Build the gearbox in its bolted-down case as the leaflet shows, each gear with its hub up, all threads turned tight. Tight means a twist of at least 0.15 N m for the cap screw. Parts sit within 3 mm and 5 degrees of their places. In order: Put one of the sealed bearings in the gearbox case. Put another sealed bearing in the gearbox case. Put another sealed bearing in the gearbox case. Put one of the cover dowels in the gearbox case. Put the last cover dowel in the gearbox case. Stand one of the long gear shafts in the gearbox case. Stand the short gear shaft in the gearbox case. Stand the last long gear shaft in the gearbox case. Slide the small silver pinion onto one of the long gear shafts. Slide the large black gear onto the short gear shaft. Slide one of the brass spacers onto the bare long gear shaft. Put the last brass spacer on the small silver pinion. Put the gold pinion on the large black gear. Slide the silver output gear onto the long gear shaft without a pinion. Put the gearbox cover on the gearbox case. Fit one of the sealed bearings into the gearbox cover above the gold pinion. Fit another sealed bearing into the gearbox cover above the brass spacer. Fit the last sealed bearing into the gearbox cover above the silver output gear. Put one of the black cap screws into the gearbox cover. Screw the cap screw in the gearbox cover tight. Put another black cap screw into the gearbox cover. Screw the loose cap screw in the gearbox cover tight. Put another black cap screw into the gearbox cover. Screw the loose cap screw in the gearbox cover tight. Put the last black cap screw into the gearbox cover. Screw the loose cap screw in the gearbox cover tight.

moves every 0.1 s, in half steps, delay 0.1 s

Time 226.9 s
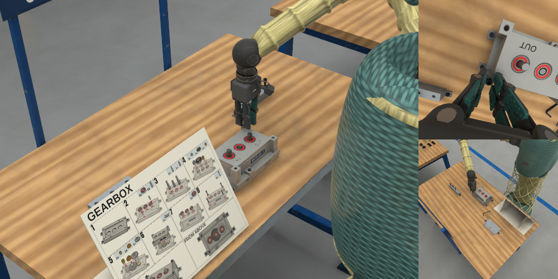C538 R521791652499600501445500417017e624678682

R500498500500398500500
R498498500500398500500
R498498498500400500500e498500500
R500500498500400500500
R500500498500400500500
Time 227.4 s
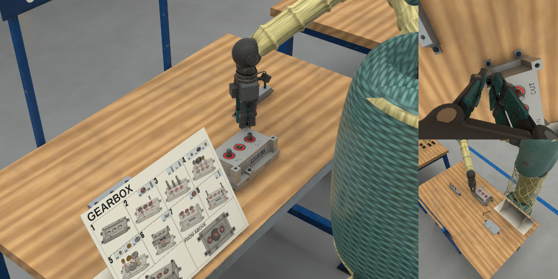C538 R521790652500600500535500406017e624677682

R498500500502400500500
R500500498502400500500e500500500
R500498498500400500500
R500498498500400500500
R500500500500400500500
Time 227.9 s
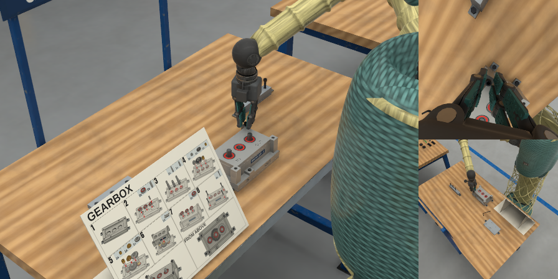C538 R521790652499600501598501483017e623676682

R498500500500400500500
R498498500500398500500e500502500
R500498498500398500500
R500500498500400500500
R498500498502400500500
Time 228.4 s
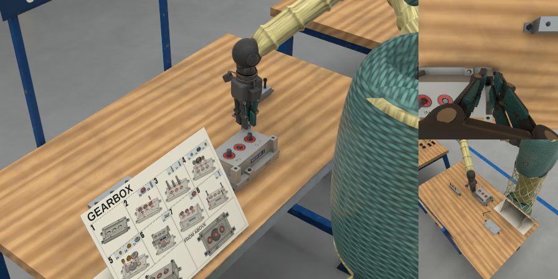C538 R521791652499600500572500570017e623676682

R500500498502400500500
R500498498500410500500e502502500
R500498500500426500483
R502500500500452500500
R500500500500480500500
